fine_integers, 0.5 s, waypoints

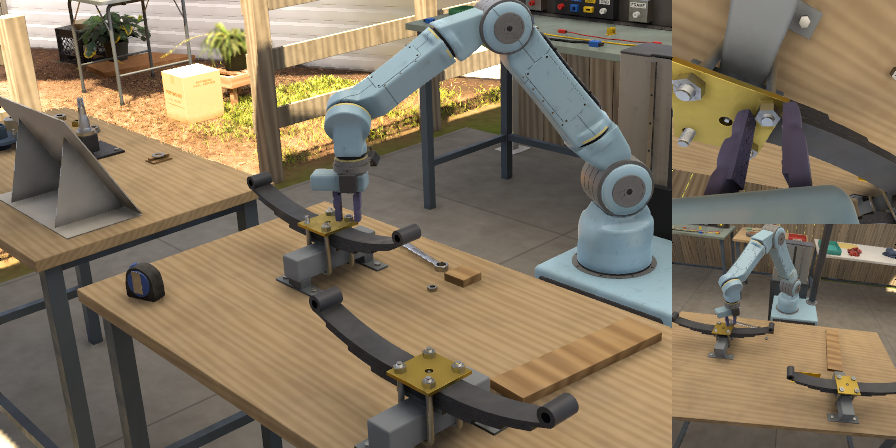R 515 -268 125, 1 0 -100, -60 80 0, 25. Camera 1645 1115 824, -57 -73 -37, -77 64 -7
51513,-26832,12505,-9950,29718,20,2495

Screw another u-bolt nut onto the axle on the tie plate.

51163,-27936,12534,-23442,20792,-84,2495
